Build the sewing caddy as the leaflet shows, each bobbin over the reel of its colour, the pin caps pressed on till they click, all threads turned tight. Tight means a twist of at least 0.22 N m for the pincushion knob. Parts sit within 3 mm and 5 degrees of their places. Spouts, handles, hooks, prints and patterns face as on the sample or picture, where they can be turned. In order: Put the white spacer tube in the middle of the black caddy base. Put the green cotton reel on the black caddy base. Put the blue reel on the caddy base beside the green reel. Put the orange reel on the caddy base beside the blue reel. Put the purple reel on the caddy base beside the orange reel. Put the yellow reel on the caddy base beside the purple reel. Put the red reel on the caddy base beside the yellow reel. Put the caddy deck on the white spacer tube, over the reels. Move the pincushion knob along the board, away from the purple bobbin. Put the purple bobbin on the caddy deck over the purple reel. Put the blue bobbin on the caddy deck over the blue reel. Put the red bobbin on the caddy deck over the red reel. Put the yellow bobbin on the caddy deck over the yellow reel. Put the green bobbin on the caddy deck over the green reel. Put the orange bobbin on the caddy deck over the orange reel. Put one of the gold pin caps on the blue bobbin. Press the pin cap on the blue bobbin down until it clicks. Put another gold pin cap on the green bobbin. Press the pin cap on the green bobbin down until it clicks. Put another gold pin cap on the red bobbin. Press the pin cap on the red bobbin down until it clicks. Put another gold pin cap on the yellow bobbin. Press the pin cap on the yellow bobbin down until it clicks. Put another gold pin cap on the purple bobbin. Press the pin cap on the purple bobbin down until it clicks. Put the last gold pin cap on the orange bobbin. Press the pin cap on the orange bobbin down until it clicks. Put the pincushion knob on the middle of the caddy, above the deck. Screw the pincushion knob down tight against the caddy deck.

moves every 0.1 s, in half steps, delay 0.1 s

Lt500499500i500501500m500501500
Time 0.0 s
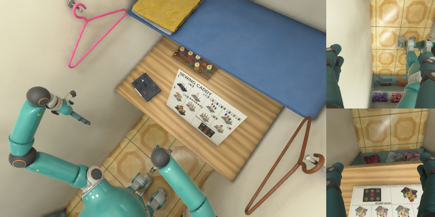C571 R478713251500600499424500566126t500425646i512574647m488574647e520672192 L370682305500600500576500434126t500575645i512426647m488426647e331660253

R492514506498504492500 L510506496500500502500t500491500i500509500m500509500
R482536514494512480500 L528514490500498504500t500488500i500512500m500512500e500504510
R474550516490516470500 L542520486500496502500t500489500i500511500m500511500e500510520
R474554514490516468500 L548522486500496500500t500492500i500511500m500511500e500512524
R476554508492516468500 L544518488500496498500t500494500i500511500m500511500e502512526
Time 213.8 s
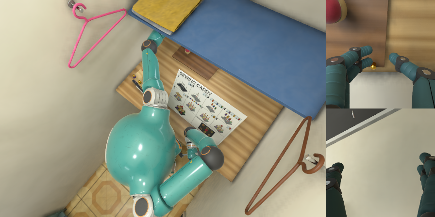C571 R512739228505501400535594503126t500425646i512574647m488574647e526675251 L511751464508599508426501567028t500523645i512478647m488478646e455696402

L555502540502494497500
L532500527502496497500
L514500512
L502502504502498501500
hold
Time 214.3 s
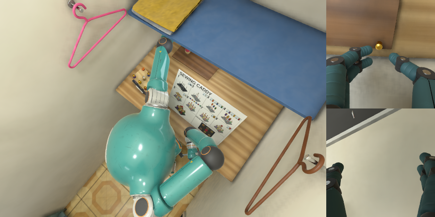C571 R512739228505501400535594503126t500425646i512574647m488574647e526675251 L521752471509599509423501564028t500523645i512478647m488478646e477695402

L500500500
L499510497t500495500i500505500m500505500
L498528496
L497538498t500495500i500505500
L498536499t500495500i500505500m500505500
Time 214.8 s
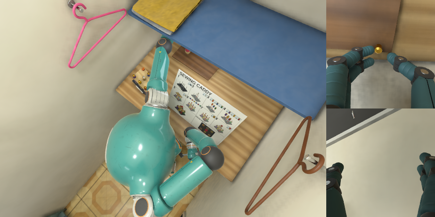C571 R512739228505501400535594503126t500425646i512574647m488574647e526675251 L520756471508599509423500564020t500519645i512482647m488482646e476696402

L500524500t500495500i500505500m500505500
Lt500495500i500505500m500505500
L500502500t500495500i500506500m500505500
Lt500495500i500506500m500505500
Lt500500499i500501500m500502500
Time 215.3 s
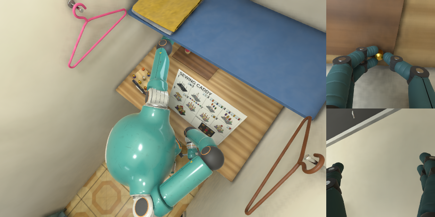C571 R512739228505501400535594503126t500425646i512574647m488574647e526675251 L520760471508599509423500564007t500513646i512488647m488488647e476699402

Lt500496498i500503498m500502498
Lt500492496i500505497m500505497
L493490495t500489496i500507497m500507497
L483470483e452490506
L464468468t500492497e417494503
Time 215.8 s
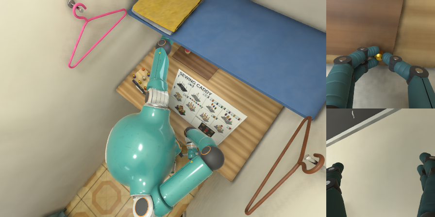C571 R512739228505501400535594503126t500425646i512574647m488574647e526675251 L519758470508599509423500564004t500511645i512490646m488489646e475698402

L444480451i500507497
L430488439498502499500
L420496432497506501500
L418494429498510499500
L417494427500516500500
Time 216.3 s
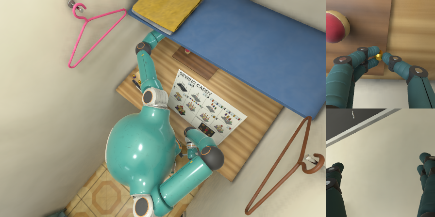C571 R512739228505501400535594502126t500425646i512574647m488574647e526675251 L502753455508599510425500566004t500511645i512490646m488489646e446698400

L415492429499522502500
L415488429497524501500
L416486432497526501500
L416482432497526501500
L418478433498524499500e424496435
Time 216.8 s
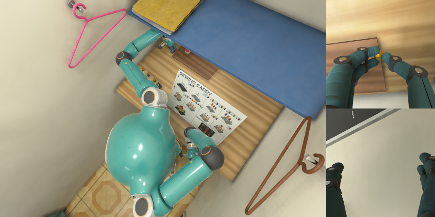C571 R512739228505501400535594502126t500425646i512574647m488574647e526675251 L479749436510599508440499580004t500511645i512490646m488489646e418697387

L418474436498524499500e433518432
L415472436497524501500e438526425
L415472436499524502500e443508424
L418470436499524502500
L420468437498524499500
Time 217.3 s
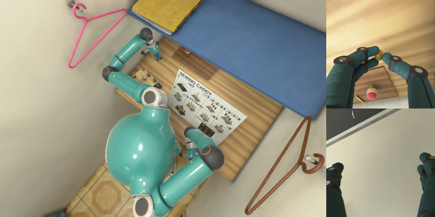C571 R512739228505501400535594502126t500425646i512574647m488574647e526675251 L456741418511599506459500591004t500511645i512490646m488489646e399699367

L419470438498524499500
L420470440499524502500
L428474445499522502500
L445490460500516500500
L467502474500508500500
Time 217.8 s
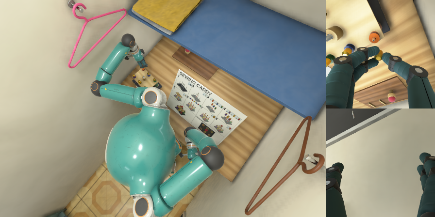C571 R512739228505501400535594503126t500425646i512574647m488574647e526675251 L435733402512599503480500598004t500511645i512490646m488489646e387695343

L485504490
hold
L500500500497500501500
hold
L500500500500500500500
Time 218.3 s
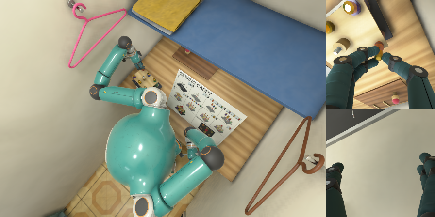C571 R512739228505501400535594503126t500425646i512574647m488574647e526675251 L432734400512599501482501598004t500511645i512490646m488489646e386695338

L500502500
L501506498499500502500
L501508498495500504500
L501508498
L500508500e502512501
L500510500
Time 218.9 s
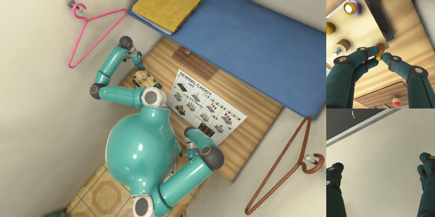C571 R512739228505501400535594503126t500425646i512574647m488574647e526675251 L433735399511599499482502598004t500511645i512490646m488489646e386695339

L502508501
L502508501
L502508501
Lt500494497i500505498m500505498
hold
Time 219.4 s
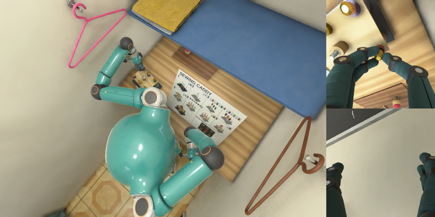C571 R512739228505501400535594503126t500425646i512574647m488574647e526675251 L432738399511599499482502598004t500511645i512490646m488489646e387698339

L500500500t500493497
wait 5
Lt500496499i500503499m500503499
Lt500499500i500501500m500501500
Lt500501500i500499500m500499500
Lt500502500i500497500m500497500
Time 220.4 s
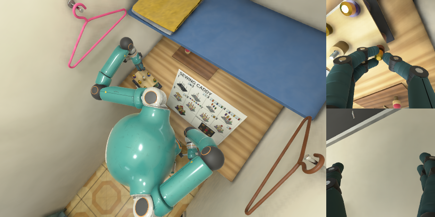C571 R512739228505501400535594503126t500425646i512574647m488574647e526675251 L432738399511599500482502598005t500512645i512489646m488489646e387698339

Lt500504500i500496500m500496500
Lt500506500i500493500m500494500
Li500494500m500495500
Li500496500
Lt500502500
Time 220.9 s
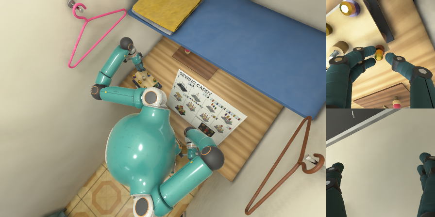C571 R512739228505501400535594503126t500425646i512574647m488574647e526675251 L433738399511599500482502598017t500518645i512483646m488483646e387698339

hold
L501496498
L502488497
L503480492501500506500
L503476485501500516500
L505480479501500520500
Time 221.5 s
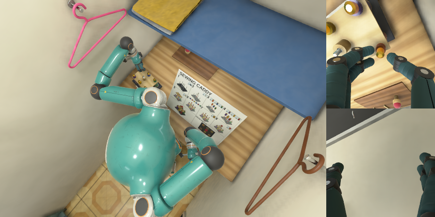C571 R512739228505501400535594503126t500425646i512574647m488574647e526675251 L433735398509600500482502598021t500519645i512481647m488482646e386696339

L507490473
L503504478501500503500
L500520493
L501526503
L499528504
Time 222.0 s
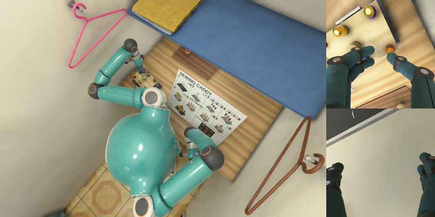C571 R512739228505501400535594503126t500425646i512574647m488574647e526675251 L434734394500600501482499598020t500518645i512481647m488482646e386692338

L501530503t500503502
Lt500505503
Lt500507504
Lt500509505
Lt500510506
L503518495t500521506i500492500m500491500
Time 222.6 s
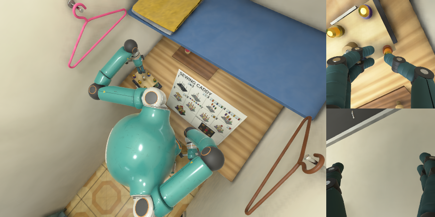C571 R512739227505501400535594503126t500425646i512574647m488574647e526675251 L433735395499600503482497598016t500514642i512481647m488482646e386693338

L504506491t500532504i500484500m500484500
L503494492t500534503
L500484500t500531501
L506482512498496499500t500501499m500496500
L523496533498490499500t500489499
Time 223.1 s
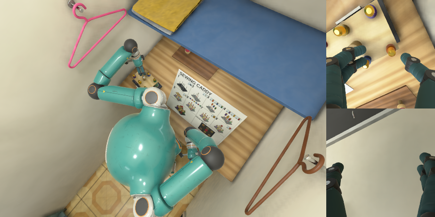C571 R512739228505501400535594502126t500425646i512574647m488574647e526675251 L434733393500600501482499598064t500548647i512467647m488467646e386691338

L542514556500482500500t500487499e522506574
L557528569500472500500e530514587
L570538561500468500500e539518591
L583546538500466500500
L592544525500466500500
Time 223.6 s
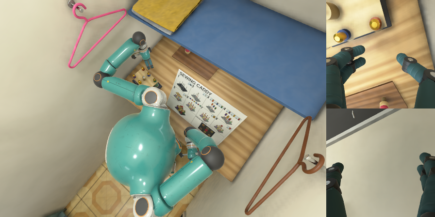C571 R512739228505501400535594502126t500425646i512574647m488574647e526675251 L446738407500600500463500593054t500536645i512465647m488466646e392693357

L595532527500466500500
L596518537500466500500
L597508543500466500500
L596500547502466501500
L595496549503466499500
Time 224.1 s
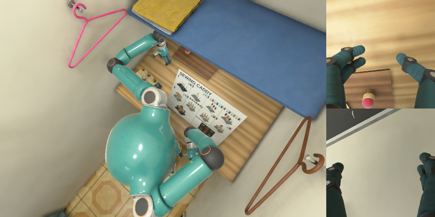C571 R512739228505501400535594503126t500425646i512574647m488574647e526675251 L472745416500600500435500576054t500536645i512465647m488466646e409696379

L594494551501466498500
L593494552500466500500e589500554
L593494552500468500500
L589496550501470498500
L575500543501476498500
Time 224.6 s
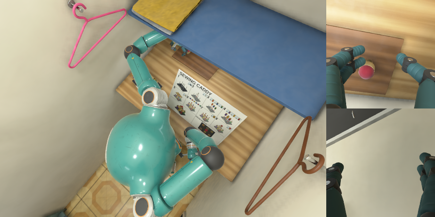C571 R512739228505501400535594503126t500425646i512574647m488574647e526675251 L495745429499600500416499555054t500536645i512465647m488466646e433695396

L551512528
L527516514503496499500
L508510506
hold
hold
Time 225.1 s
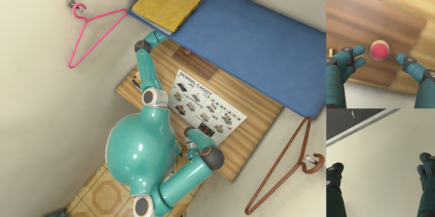C571 R512739228505501400535594503126t500425646i512574647m488574647e526675251 L510747438499600501409499542054t500536645i512465647m488466646e446694400

L500500500
Le503522499
Le507544500
L500500500e511548498
Le514546497
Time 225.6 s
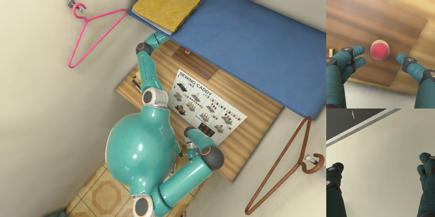C571 R512739228505501400535594503126t500425646i512574647m488574647e526675251 L510747438500600501409499542054t500536645i512465647m488466646e446698400

Le513548495
Le515540496
L500500500
hold
hold
